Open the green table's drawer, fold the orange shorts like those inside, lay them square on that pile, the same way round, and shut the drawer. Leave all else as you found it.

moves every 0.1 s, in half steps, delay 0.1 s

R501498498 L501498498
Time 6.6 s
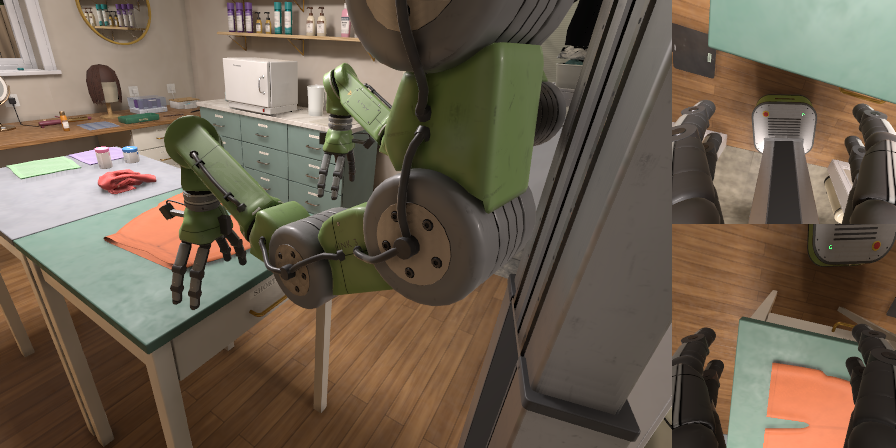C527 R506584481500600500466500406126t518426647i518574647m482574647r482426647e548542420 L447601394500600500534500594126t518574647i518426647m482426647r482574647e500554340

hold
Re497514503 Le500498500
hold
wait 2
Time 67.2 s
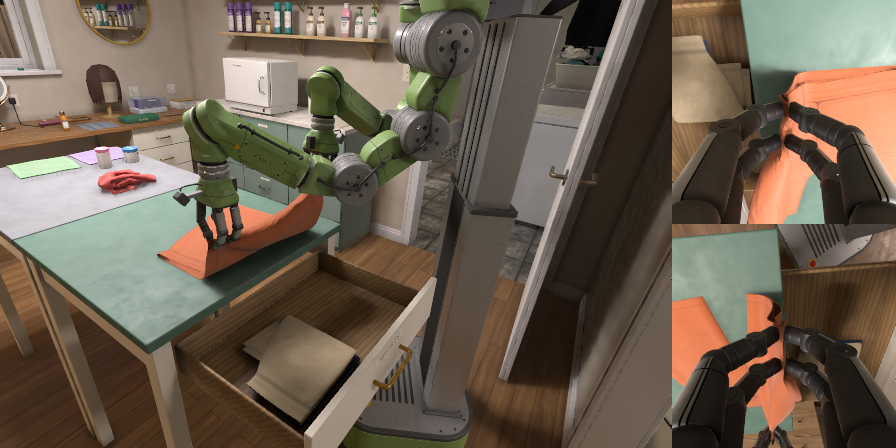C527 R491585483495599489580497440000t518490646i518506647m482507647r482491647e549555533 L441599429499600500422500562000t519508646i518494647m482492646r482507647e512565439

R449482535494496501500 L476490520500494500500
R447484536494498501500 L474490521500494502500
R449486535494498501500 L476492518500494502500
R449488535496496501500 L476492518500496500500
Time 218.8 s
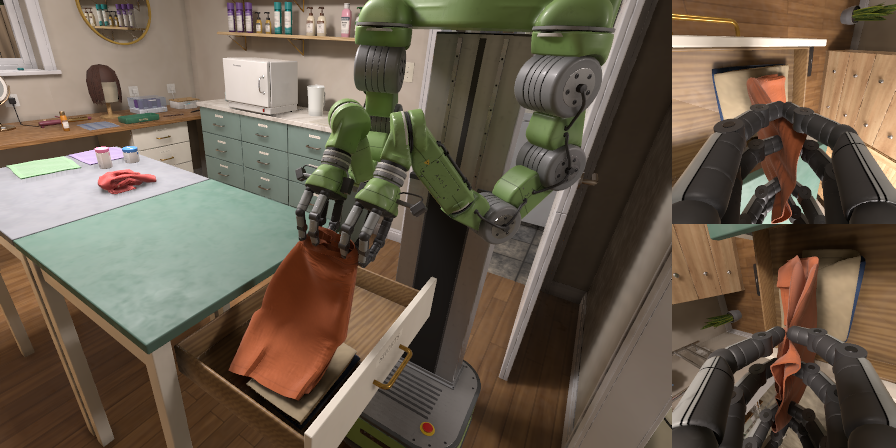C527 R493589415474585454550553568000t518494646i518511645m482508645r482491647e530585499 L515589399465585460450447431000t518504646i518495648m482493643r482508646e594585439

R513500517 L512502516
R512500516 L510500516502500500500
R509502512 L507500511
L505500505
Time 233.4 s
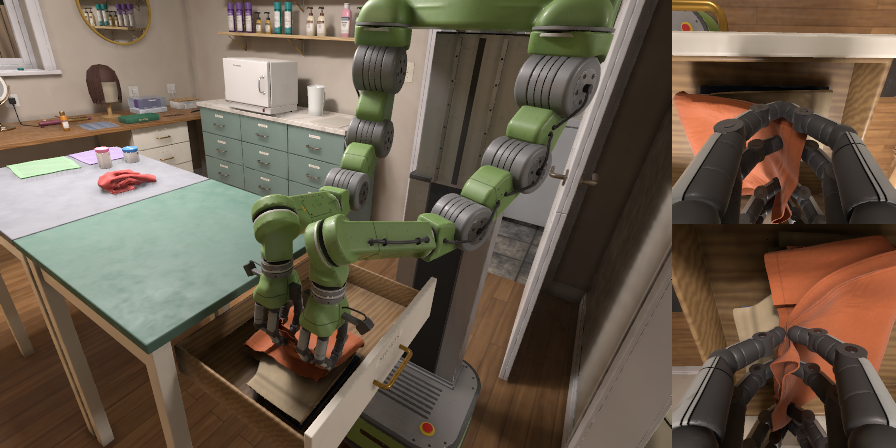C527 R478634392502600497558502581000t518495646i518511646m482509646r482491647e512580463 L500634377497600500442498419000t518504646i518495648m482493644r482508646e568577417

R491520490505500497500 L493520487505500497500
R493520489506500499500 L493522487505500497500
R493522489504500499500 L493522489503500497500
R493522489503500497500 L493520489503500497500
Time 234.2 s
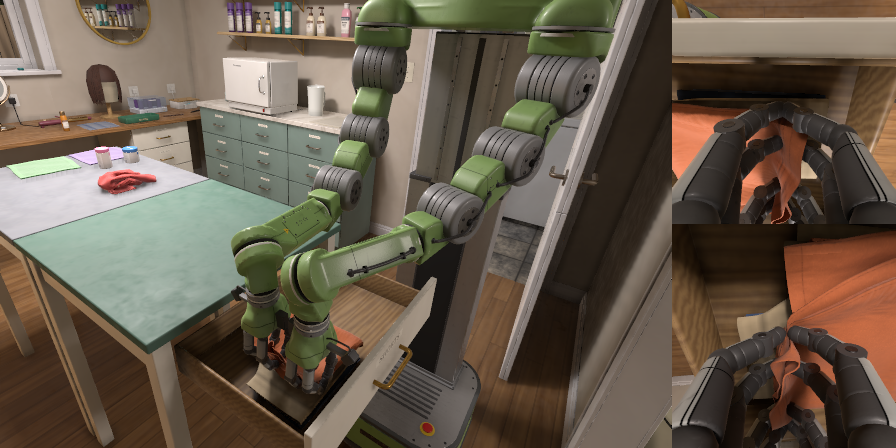C527 R474645387506600505558493581000t518495646i518512646m482509646r482491647e506575452 L496644372503600508442508419000t518504646i518495648m482492644r482508646e557567408

hold
hold
hold
R502498501
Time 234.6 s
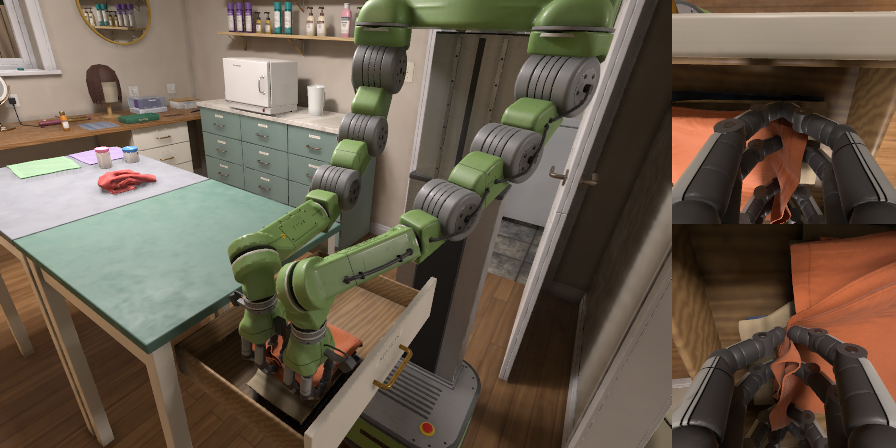C527 R474646387506600505558492581000t518495646i518512646m482509646r482491647e506575452 L496646371503600508442509419000t518504646i518495648m482492644r482508646e557567408

hold
R500500500501500498500 L500500500
R499500496 L500500498
R499500494 L499500496500498500500
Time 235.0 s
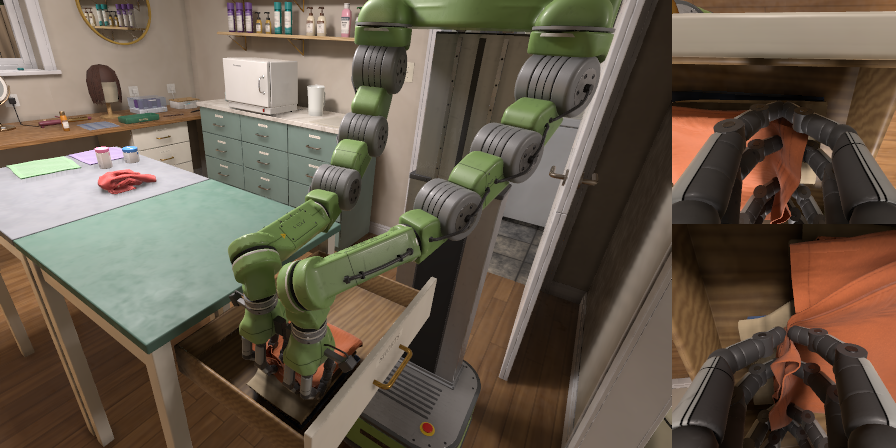C527 R474646387507600505558492581000t518495646i518512646m482509646r482491647e505575452 L496646371503600508442509419000t518504646i518495648m482492644r482508646e557566408

R499502496 L501502496
R497500497 L501500498
R500498500500502500500
R502498501
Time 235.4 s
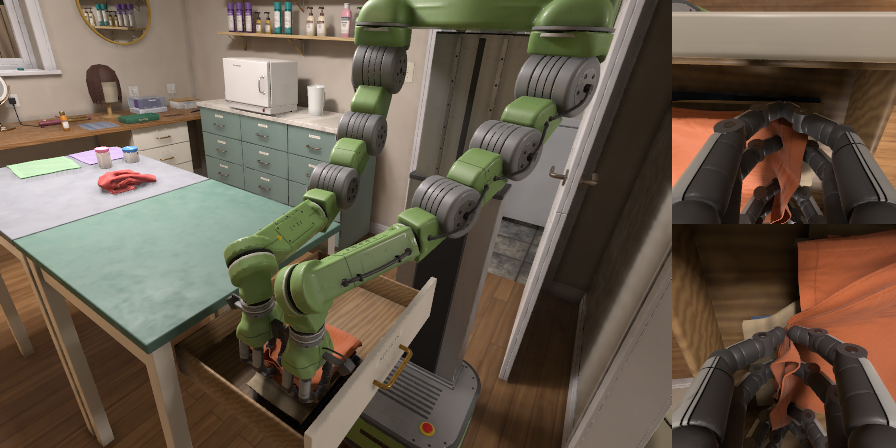C527 R473646385507600506558491581000t518495646i518512646m482509646r482491647e504573450 L495646370503600508443509418000t518504646i518495648m482492644r482508646e556564407

hold
hold
Rt501529480r500542468 L502498501t500470479
Rt500521486i500466479m500468479r500533477 Lt500478486i500536474m500528483r500468479
R500498502500498502500t500502496i500488494m500490494r500510493 Lt500499496i500510491m500507497r500491494
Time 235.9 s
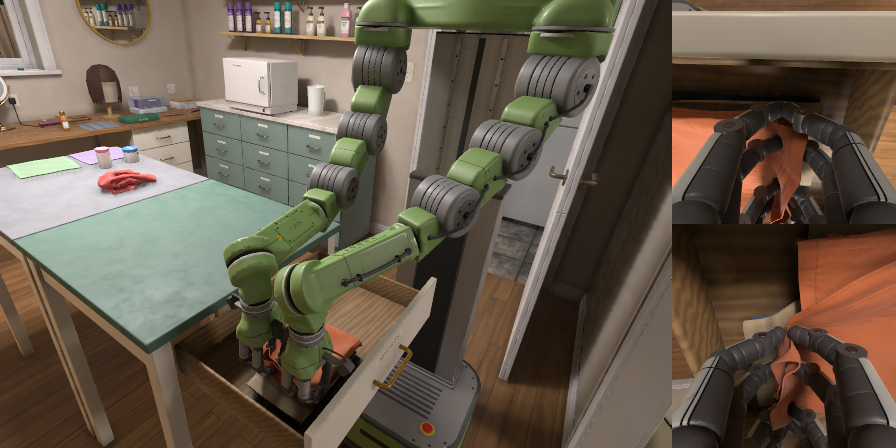C527 R473646385507600506558491581000t518495646i518512646m482509646r482491646e504573450 L495646370503600508443509418000t518504646i518495648m482492644r482508646e556564407

Rt500486500i500507500m500510500r500490499 L502496501t500515500i500487498m500489502r500510500
R502496500t500483501i500512501m500514501r500486500 L502496500t500517500i500483499m500485503r500514500
Rt501484502i500515502m500516502r500486501 L502496500m500482503r500515500
R500496500t500492501i500509501m500509501r500491501 L502496500i500490501m500491502r500509501
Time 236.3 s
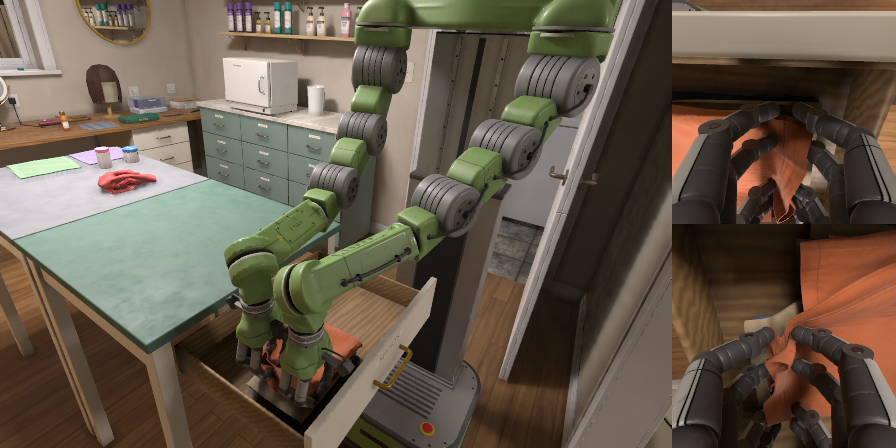C527 R473646385506600506558492581021t518481646i518518646m482517646r482482646e504573450 L495646370503600508443509418018t518518646i518485646m482483646r482517646e555564406

Rt500499500i500503500m500503500r500498500 L502496500m500497500r500503500
R498494499499500502500i500499500m500499500r500501500 L501494498498500500500m500501500
R497494497497500503500t500502500 L499494496496500501500r500499500
R497492495495500503500 L499492494497500503500
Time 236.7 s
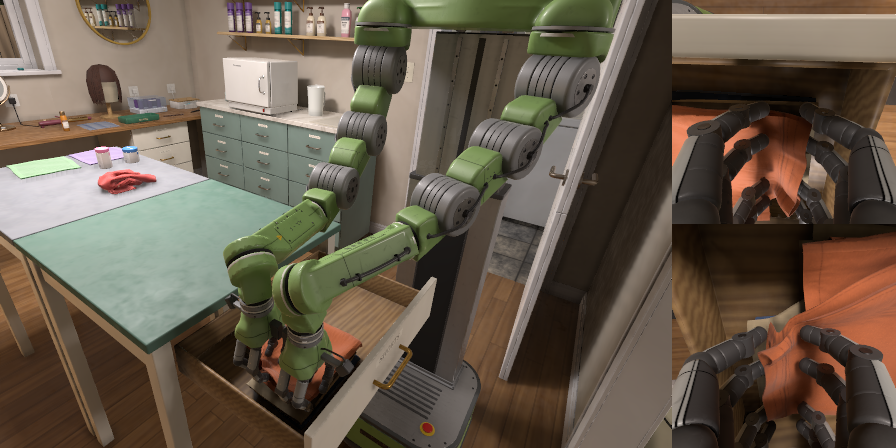C527 R472646384505600505558493581030t518477646i518523647m482523646r482477646e504573450 L494646369503600507443508418028t518522646i518478647m482477647r482523646e555563406

R496492493495500503500 L496490493497500503500
R496490491495500503500 L496490493495500503500
R496490491495500503500 L496490493493500504500
R496490491495500503500 L498490492495500505500
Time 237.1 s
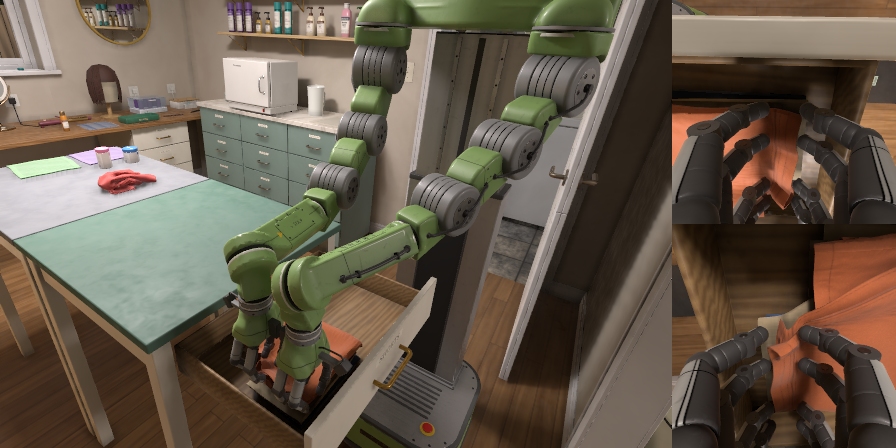C527 R471644382503600501558497582028t518478647i518522647m482522646r482478646e504573450 L493644367501600504443504418028t518522646i518478647m482478647r482523646e555563406

R496488491495500505500 L496486491495500505500
R494484491493500506500 L496486491493500504500
R494482491493500506500 L496482491491500504500
R494478491491500506500 L496476493491500506500
